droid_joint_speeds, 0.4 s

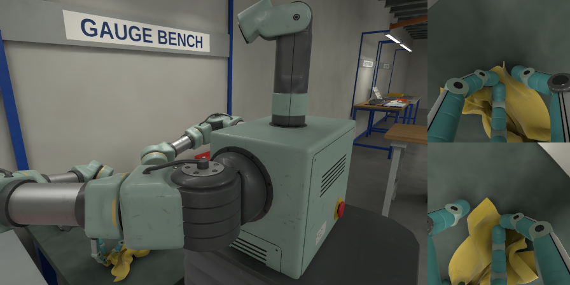R joints 88 14 -104 98 -120 91 60, 452 -8 875, -2 0 -100, -100 3 2, 29, tips 0 -49 147, 8 5 146, -8 4 146. L joints 89 39 -105 110 -122 90 43, 451 177 875, -3 -1 -100, 100 -3 -3, 14, tips 0 27 146, 8 -4 146, -8 -4 146. Torso joints 376. Base. Camera -167 452 1372, 62 -74 -26, -77 -64 0

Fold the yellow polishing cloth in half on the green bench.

[0.00, 0.00, 0.00, 0.00, 0.00, 0.00, 0.00, 0.79, 0.000, 0.000, 0.000, 0.000, 0.000, 0.000, 0.000, 0.000, 0.000, 0.00, 0.00, 0.00, 0.00, 0.00, 0.00, 0.00, 0.93, 0.000, -0.033, 0.005, 0.000, 0.000, 0.000, 0.000, 0.000, 0.000, 0.000, 0.000, 0.000, 0.000]
